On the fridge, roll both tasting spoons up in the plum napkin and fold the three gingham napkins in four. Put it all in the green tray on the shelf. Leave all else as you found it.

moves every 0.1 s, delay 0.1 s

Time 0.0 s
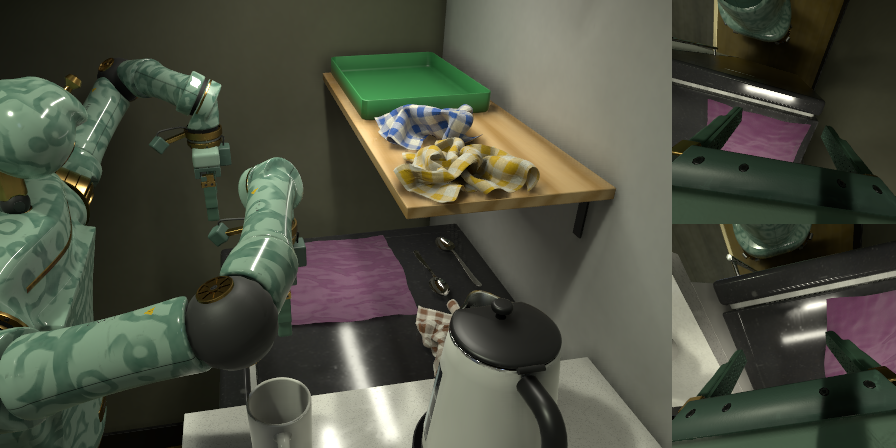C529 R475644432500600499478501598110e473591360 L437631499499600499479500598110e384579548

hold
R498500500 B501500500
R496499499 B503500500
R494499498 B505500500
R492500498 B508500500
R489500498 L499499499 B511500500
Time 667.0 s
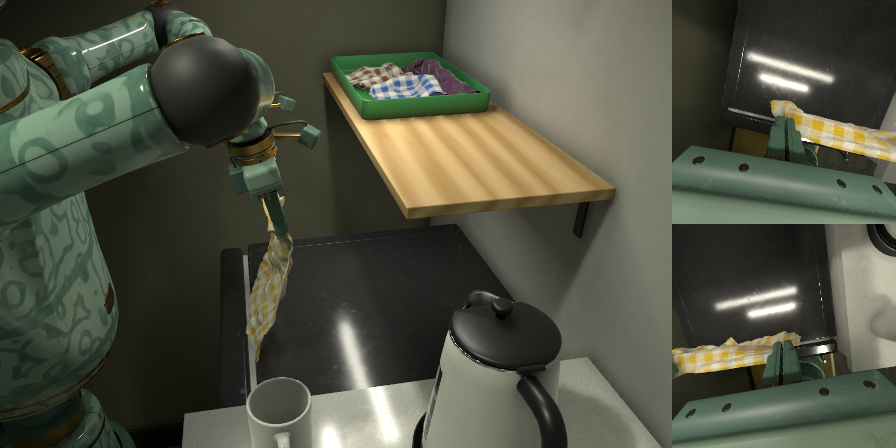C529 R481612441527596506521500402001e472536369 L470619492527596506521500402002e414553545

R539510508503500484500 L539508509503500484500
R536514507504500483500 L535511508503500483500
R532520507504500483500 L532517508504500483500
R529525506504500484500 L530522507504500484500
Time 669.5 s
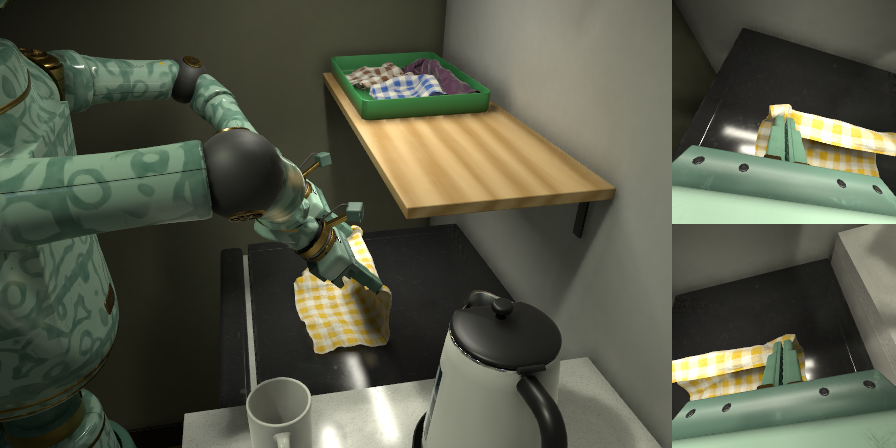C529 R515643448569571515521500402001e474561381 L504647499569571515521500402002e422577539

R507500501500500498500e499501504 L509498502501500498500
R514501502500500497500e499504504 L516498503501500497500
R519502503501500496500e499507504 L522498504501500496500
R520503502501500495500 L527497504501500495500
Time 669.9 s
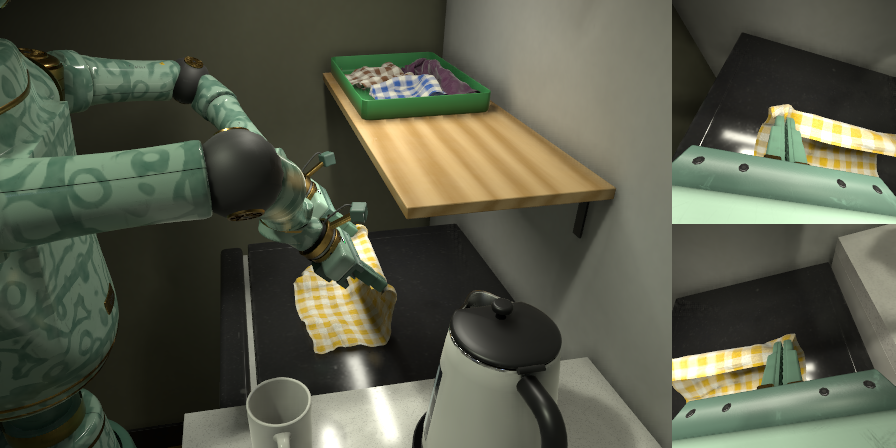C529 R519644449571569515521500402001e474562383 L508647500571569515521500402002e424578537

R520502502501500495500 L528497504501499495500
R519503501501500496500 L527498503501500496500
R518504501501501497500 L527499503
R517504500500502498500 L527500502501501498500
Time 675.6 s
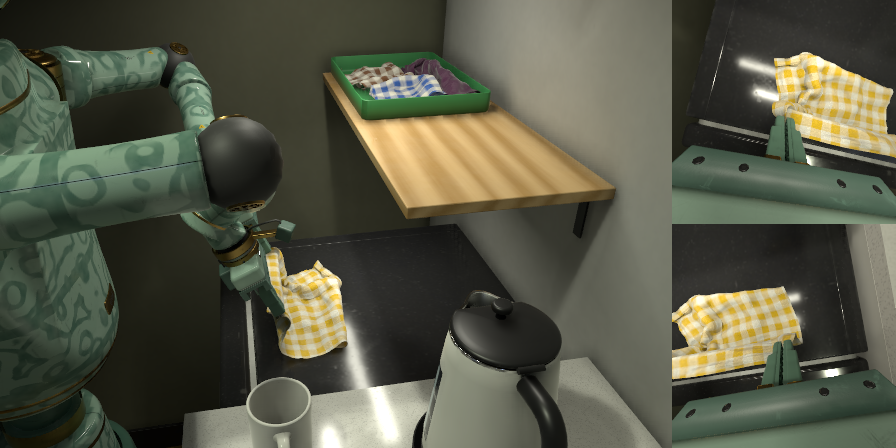C529 R473646439536593508521500402001e475554378 L462647490536593508521500402002e414569546

R497460499499500507500e499473487 L496462499499500507500
R496461499499500507500e498475487 L495463499499500507500e498484500
R495461499498500508500 L495463499498499508500e498474499
R495461499498500508500 L495464499498499508500
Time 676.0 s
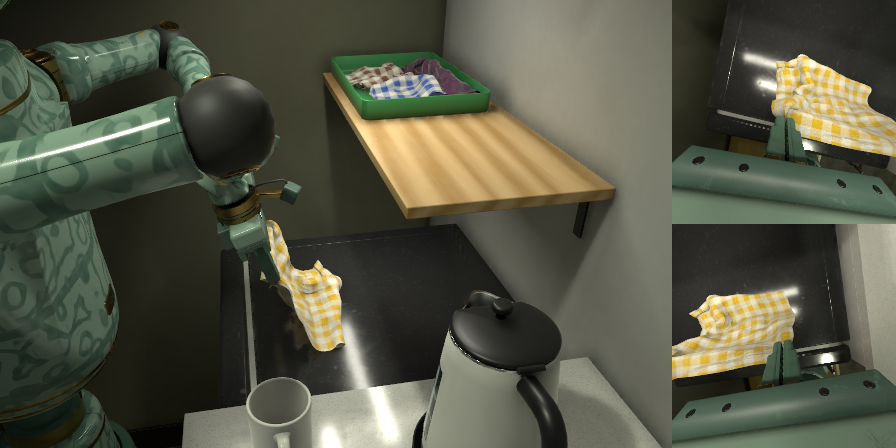C529 R471629439526596506521500402001e474543373 L460632490527596506521500402002e412559547

R495460499498500508500 L495462499498500508500
R494461498498500508500 L493463498498500509500
R494461498498500508500 L493463499499500509500
R493461498498500509500 L493463498499500508500
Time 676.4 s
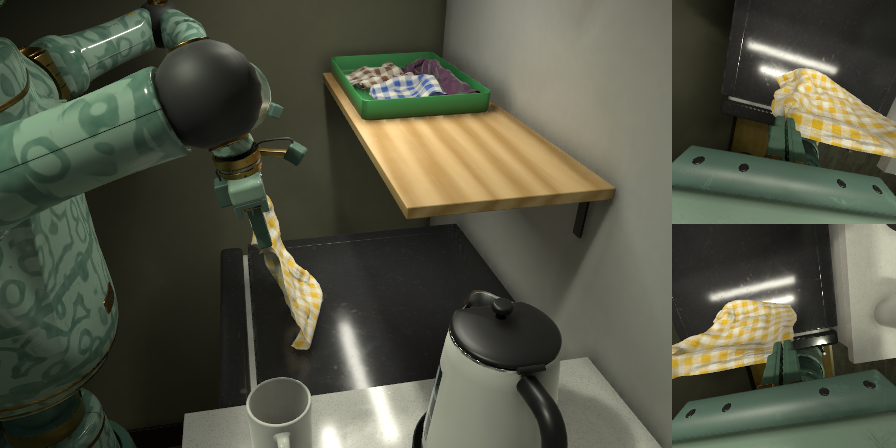C529 R469613438515599504521500402001e472535368 L458616489515599503521500402002e411548546

R493465498498500508500 L493466498498500508500
R493469498498500507500 L493470498498500507500
R494477498498500505500 L494478499499500506500
R496484499499500504500 L496485499500500504500
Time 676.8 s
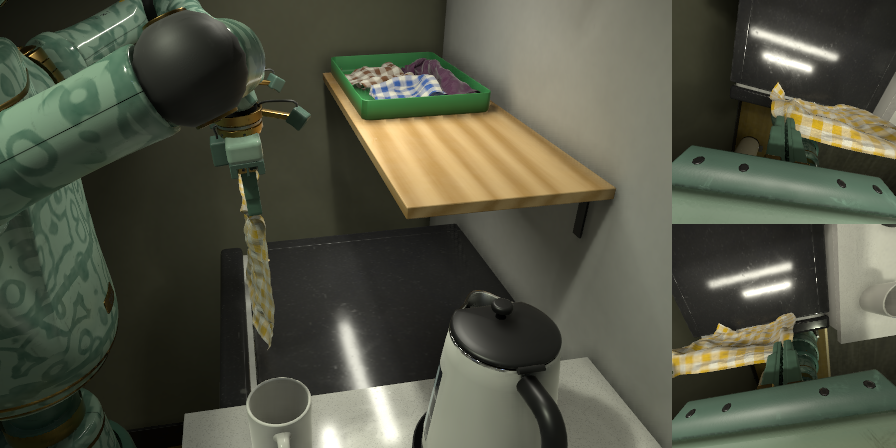C529 R467600438505600501521500402001e469529366 L455604488505600501521500402002e409541545

R498492499 L498492499
hold
hold
hold
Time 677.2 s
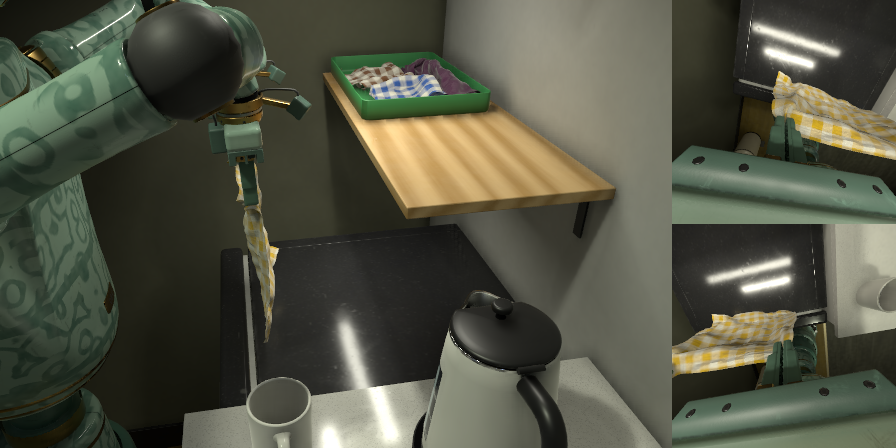C529 R466598437503600501521500402001e469529366 L455602488504600501521500402002e409539545

hold
hold
hold
hold
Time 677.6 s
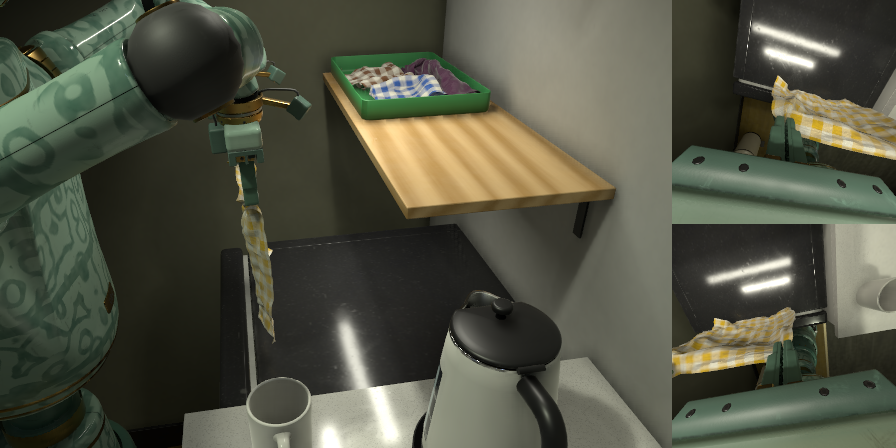C529 R466598437503600501521500402001e469529366 L455602488504600501521500402002e410539545

hold
hold
hold
hold
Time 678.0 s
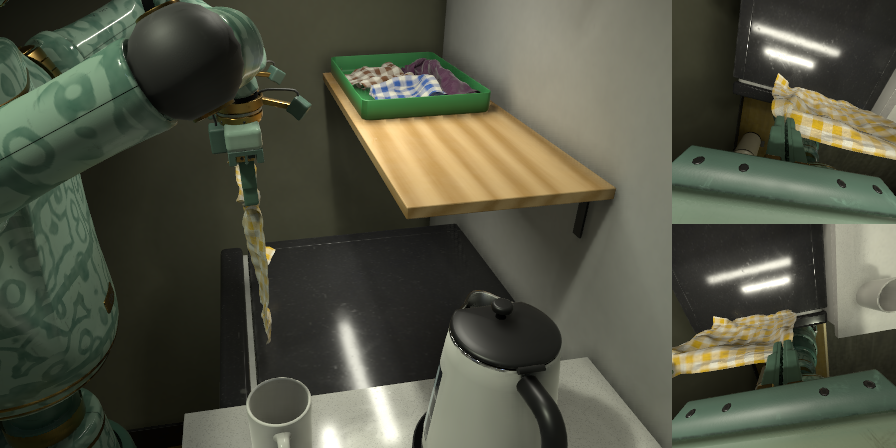C529 R466598437503600501521500402001e469529366 L455602488504600501521500402002e410539545

hold
hold
hold
hold
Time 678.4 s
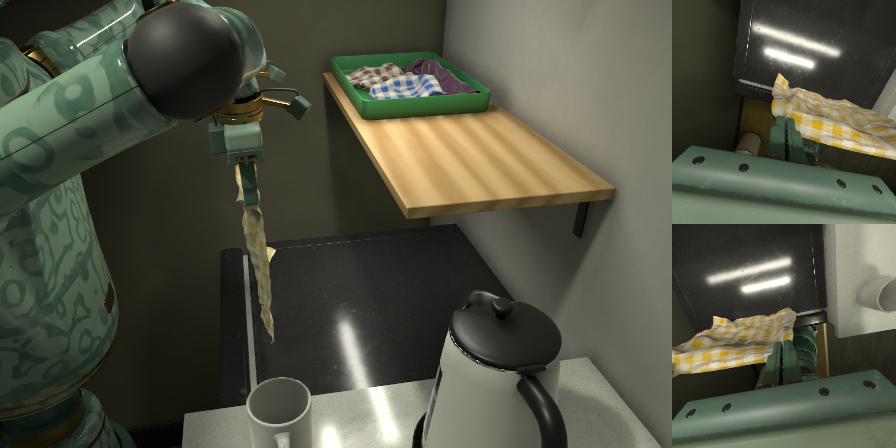C529 R466598437503600501521500402001e469529366 L455602488504600501521500402002e410539545

hold
hold
hold
hold
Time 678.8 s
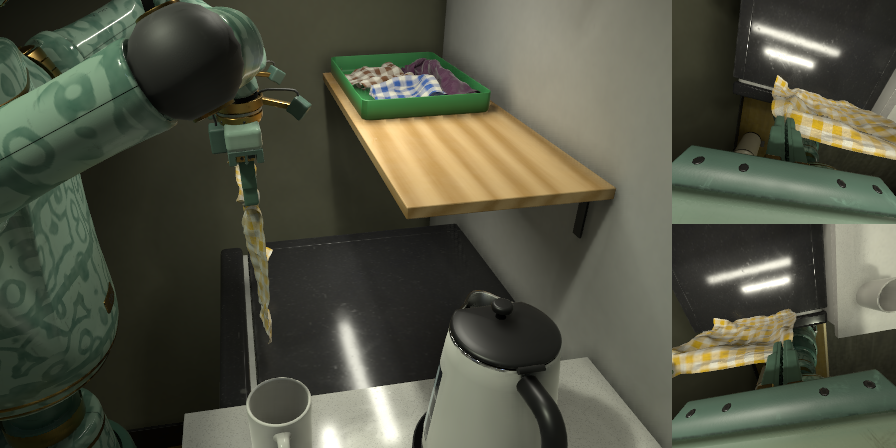C529 R466598437503600501521500402001e469529366 L455602488504600501521500402002e409539545

hold
hold
hold
hold
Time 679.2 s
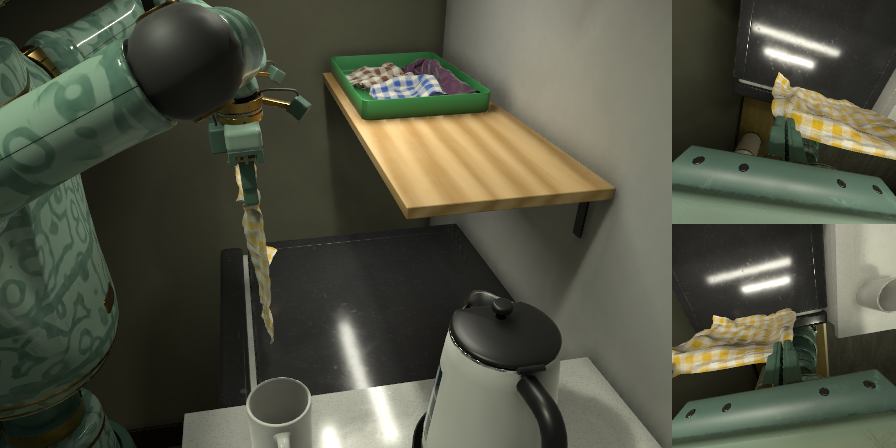C529 R466598437503600501521500402001e469529366 L455602488504600501521500402002e409539545

hold
hold
hold
hold
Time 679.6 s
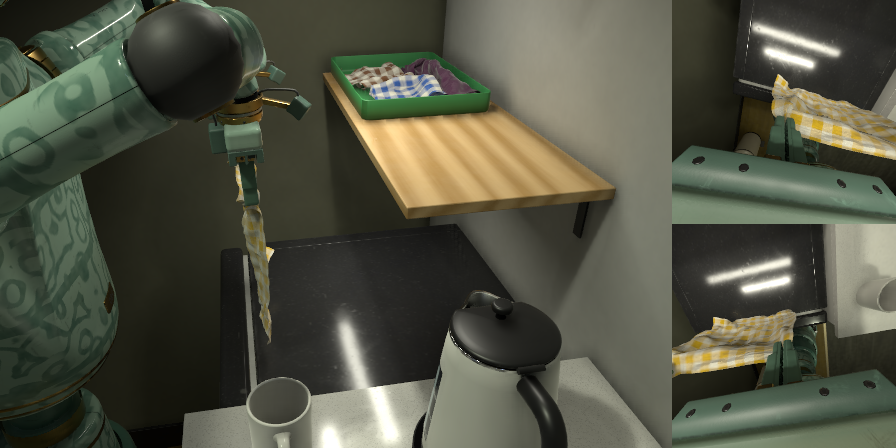C529 R466598437503600501521500402001e469529366 L455602488504600501521500402002e410539545

hold
R504499501500500497500 L504499501500500498500
R509499502501500495500 L509499503501500495500
R514500503502500492500 L514500504502500492500
R518500504502500490500 L518500504503499490500
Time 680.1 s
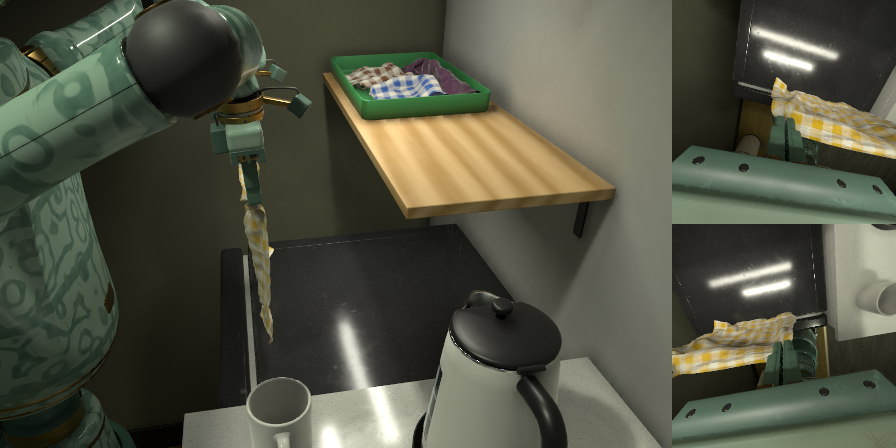C529 R469598438508600502521500402001e469528366 L458602489508600502521500402002e410540545

R521500504502500489500 L521500505503499489500
R522499505503500488500 L523499505503500488500
R523500505503500488500 L523500506502500488500
R524501505502500489500 L524500505502500488500
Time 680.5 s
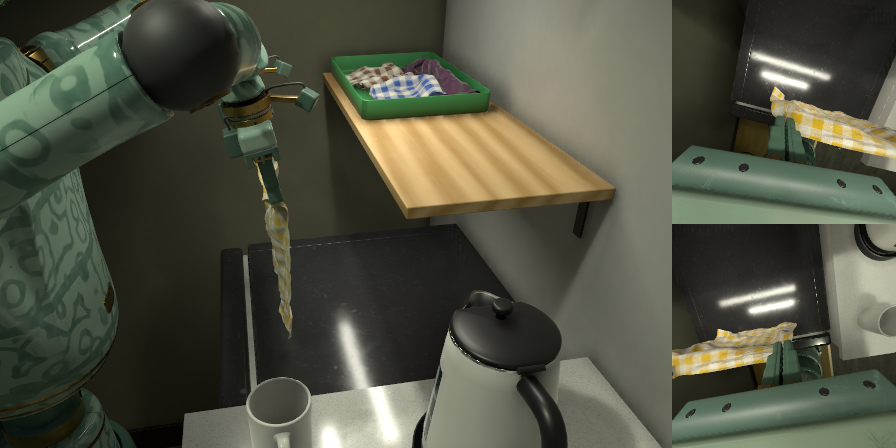C529 R478598440524597505521500402001e468527367 L467602491524597505521500402002e410542545

R525501505502500489500 L525501506503500488500e502503500
R526501505503500488500 L526501506503500489500e504504499
R526500505503500488500 L526500506503500489500e504507500
R525500505502500488500 L525500505503500488500e504508500
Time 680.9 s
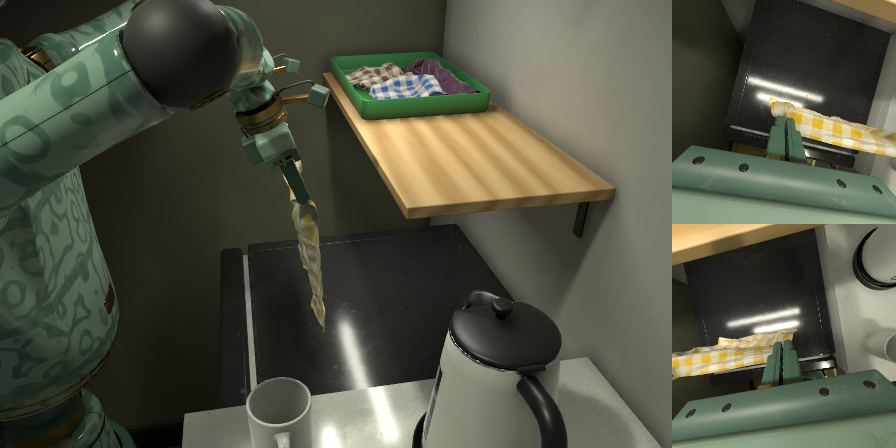C529 R489599442539592509521500402001e468527368 L477603493538592509521500402002e412545545

R524501506502500488500 L524501505503500488500
R524501506503500488500 L523501506503500488500
R524501505503500489500 L524501506502500489500
R524502504502500489500 L524501506502500489500
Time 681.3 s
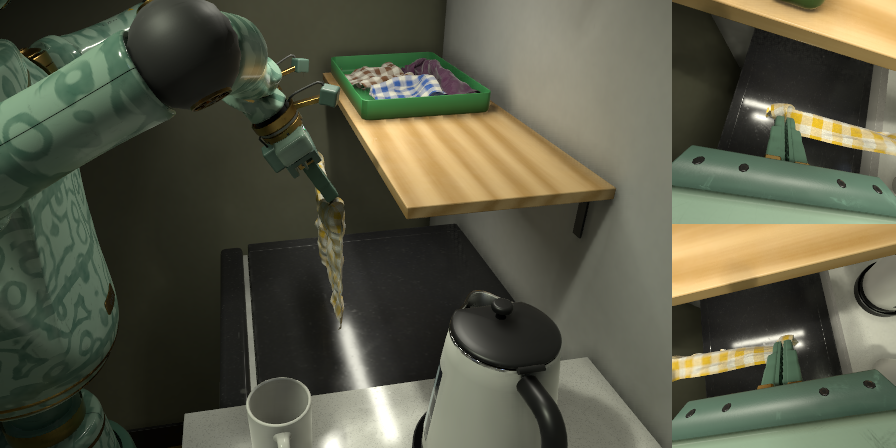C529 R499599445553584512521500402001e468528370 L488603495553584512521500402002e414548544

R522502504502500490500 L522502505502500490500
R519502504502500492500 L519502504502500492500
R515502503501500494500 L515502503501500494500
R511502502501500496500 L511502502501500496500
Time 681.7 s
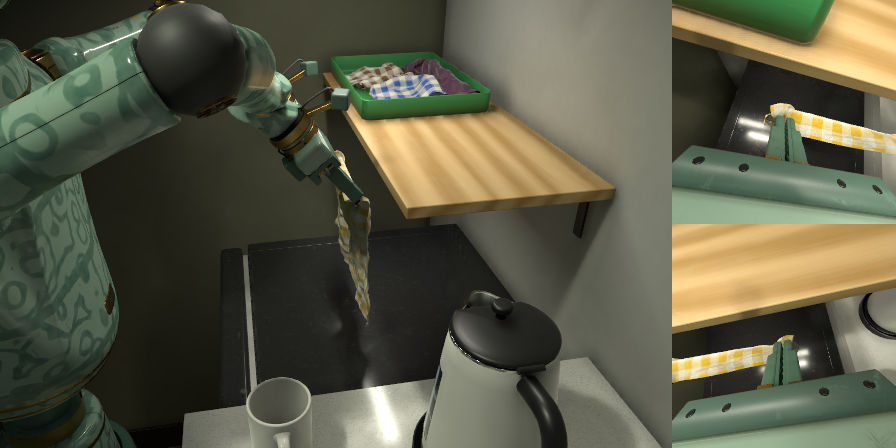C529 R508600447564576514521500402001e469530372 L497604497563576514521500402002e416552544

R505501501
hold
L499499500
hold
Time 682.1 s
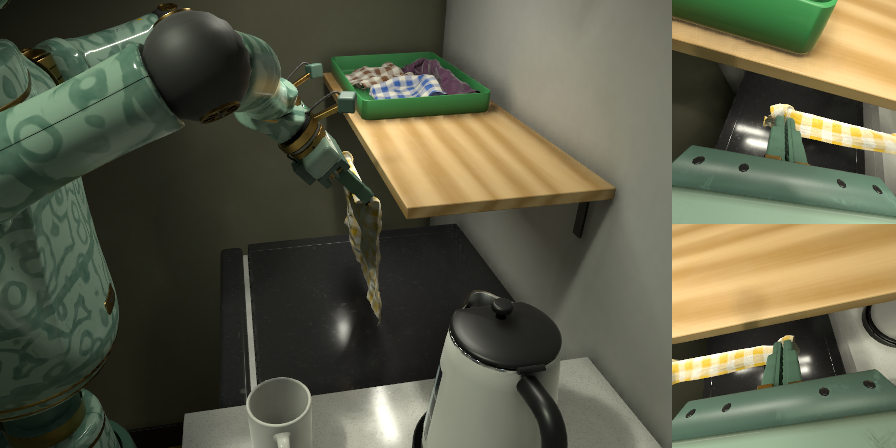C529 R510601447565574514521500402001e469531372 L499605498565575514521500402002e416552544

hold
hold
hold
hold
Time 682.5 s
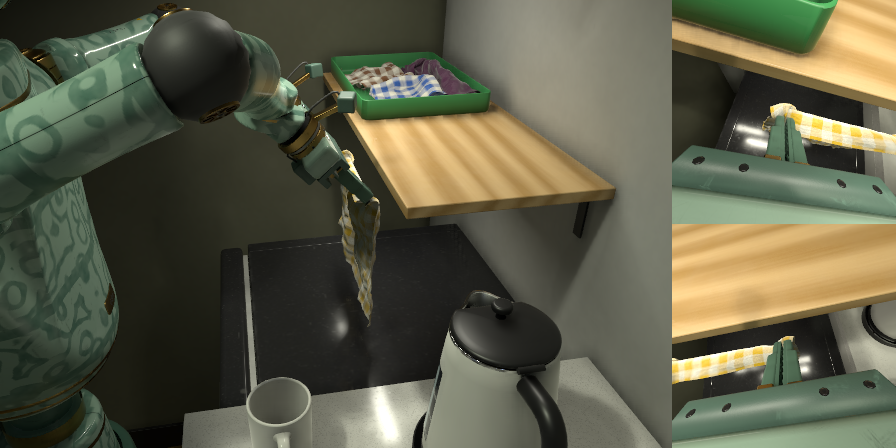C529 R510601447565574514521500402001e469531372 L499605498565575514521500402002e416552544

hold
hold
hold
hold
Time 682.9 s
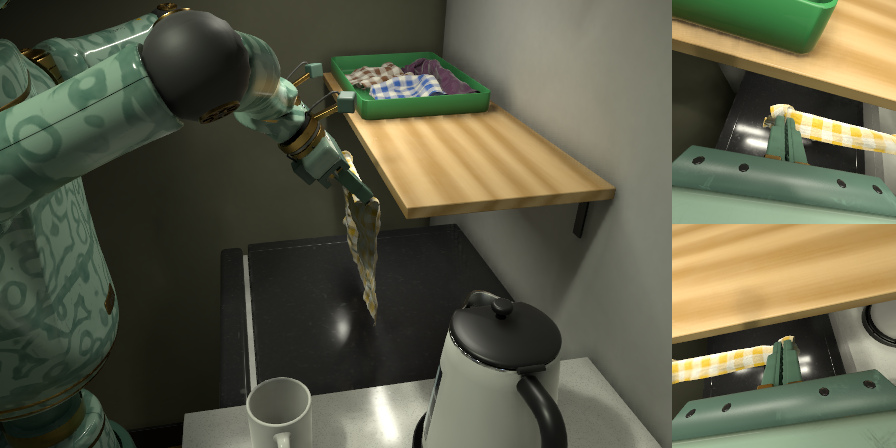C529 R510601447565574514521500402001e469531372 L499605498565575514521500402002e416552544

hold
hold
hold
hold
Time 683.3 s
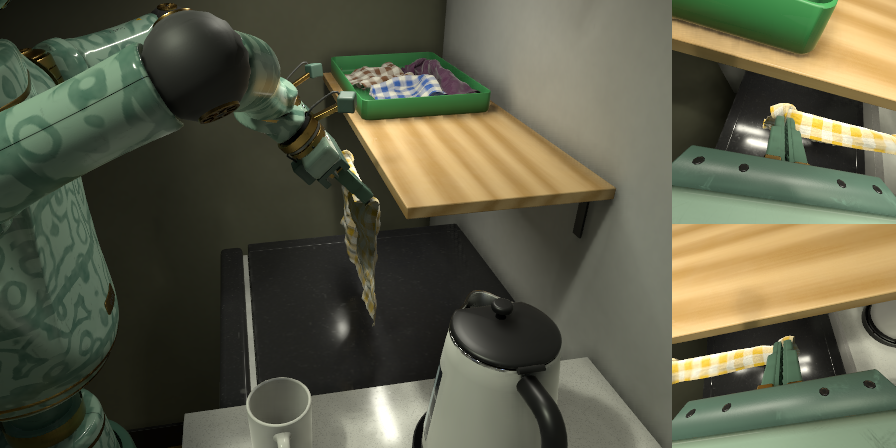C529 R510601447565574514521500402001e469531372 L499605498565575514521500402002e416552544

hold
R500506500500500499500 L500506500500500499500
R500513500500500498500 L500513500500500498500
R496519499 L496519500
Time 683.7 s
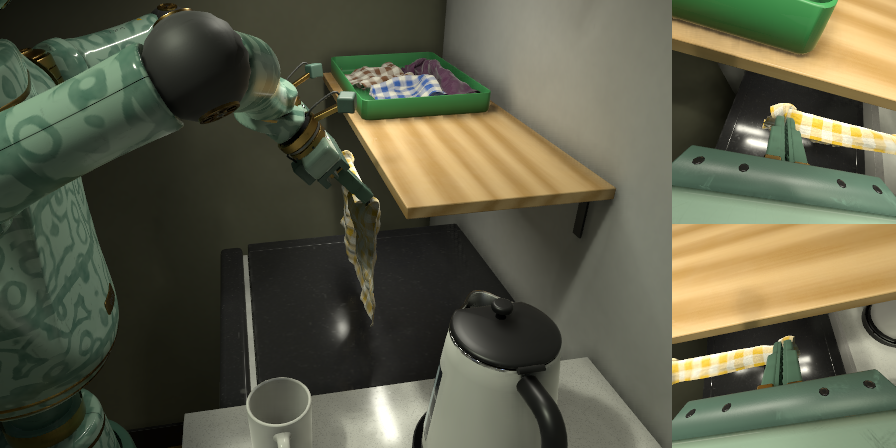C529 R510603447566574514521500402001e470533373 L499607498566574514521500402002e417554544

R490520498500500500500 L491520498
R483521496499500502500 L484520496500500501500
R479519495499500503500 L479519495500500503500
R477518495499500504500e501503502 L477519495499500504500
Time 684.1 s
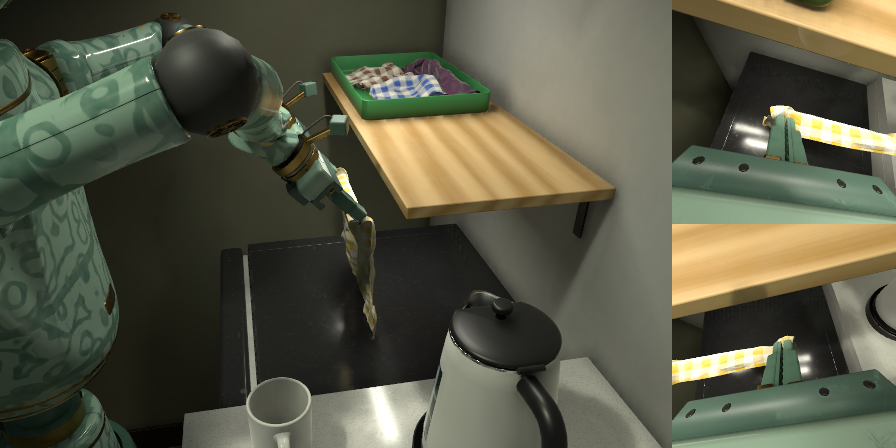C529 R506611446565575514521500402001e471536374 L494615497566574514521500402002e415558545

R477518495499500505500e501504503 L477519495499500505500
R478519495499500505500e501505504 L478520495499500505500
R479520494499500504500 L479520495499499505500
R480521495499500504500 L480521496499499504500
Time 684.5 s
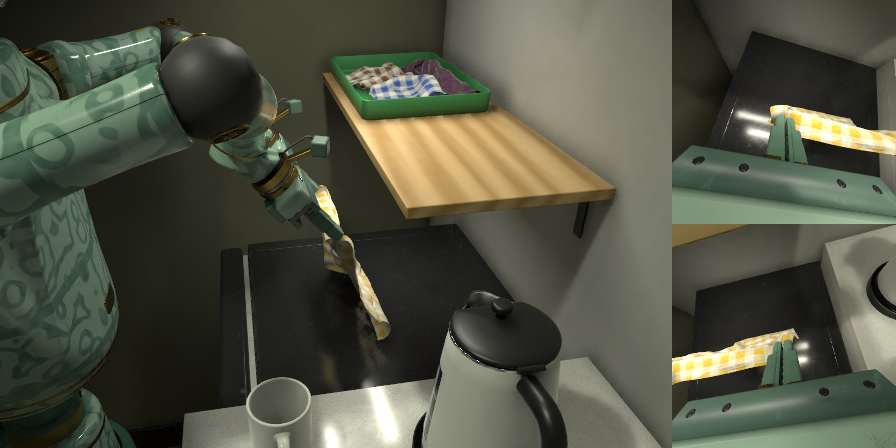C529 R496619444560579513521500402001e472538375 L485623495561579513521500402002e414561546

R480521496499500504500 L481521496500500504500
R481521496499500503500 L481521496500500503500
R481522495499500503500 L482521495499500503500
R482523495499500503500 L483523496499500503500
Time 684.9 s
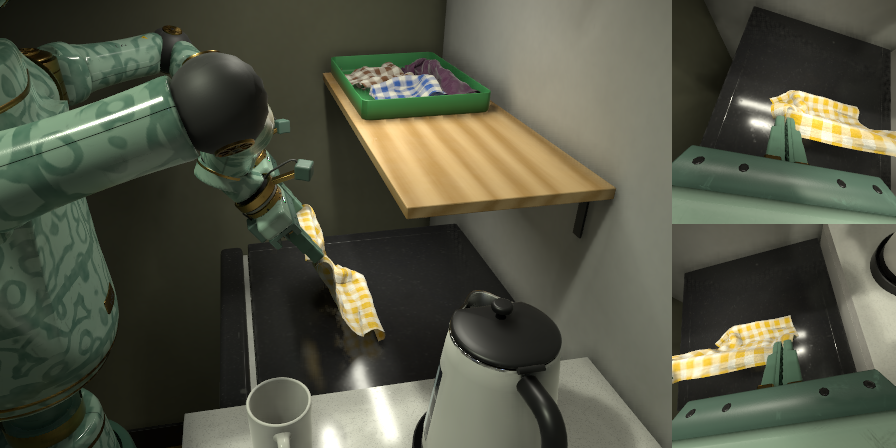C529 R488628442556582512521500402001e473543377 L477632493557582513521500402002e413565546

R484523496499500503500 L484523497499500503500
R487521497499500503500 L487521497499500502500
R489519498 L489519497500500502500
R493515498500500502500 L492516498500500502500
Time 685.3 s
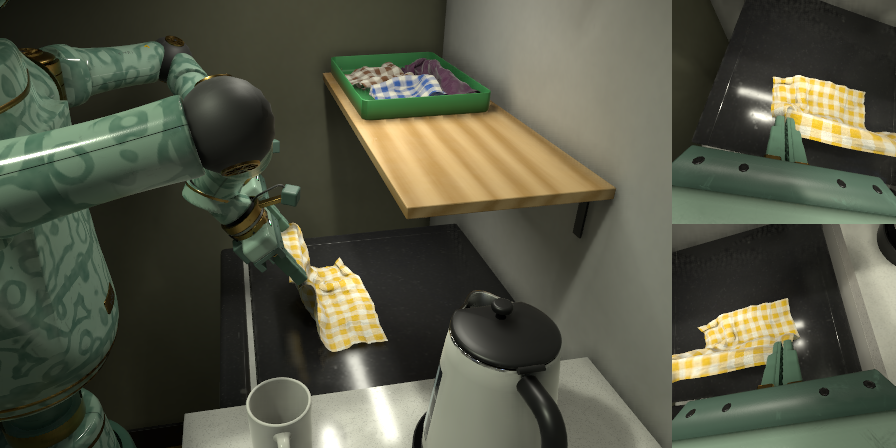C529 R482637441553584511521500402001e474549380 L471641492553584511521500402002e413570546

R496511498 L495511499e502502499
R498506499 L498505500500500501500
L499501500
R499499500
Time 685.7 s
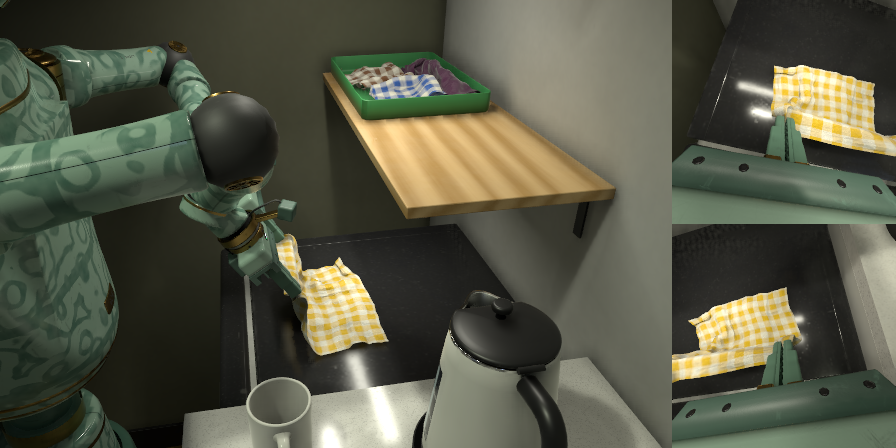C529 R481641441552585511521500402001e474551380 L469645492552585511521500402002e414571546

hold
hold
hold
R504500500499499502500 L504500501500500501500
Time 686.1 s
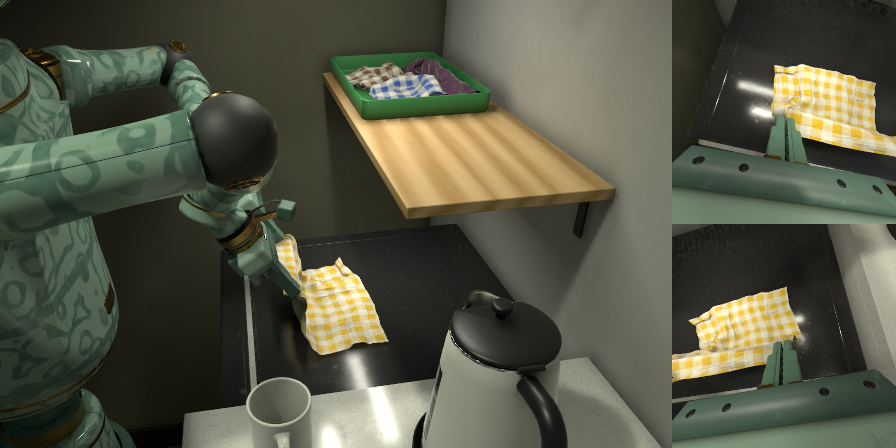C529 R480641441552585511521500402001e474551380 L469645492552585511521500402002e414571546

R509500501499499503500 L509500502499500503500
R515500502499500505500 L514499502499500505500
R517501503499500506500 L516499503498500506500
R518502503499500505500 L516500504499500505500
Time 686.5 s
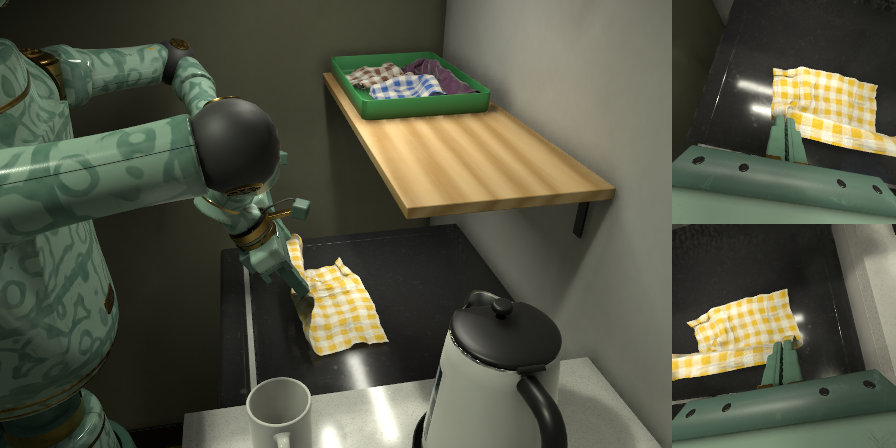C529 R486641442546588510521500402001e475552377 L474645492546588510521500402002e416569545

R518503503499500504500e501504498 L516501504499500504500
R517505503499500504500e500503502 L515504503499500504500
R517508503499500504500e501509500 L514507503499500504500
R516511503499500503500e501512501 L513509503499500503500
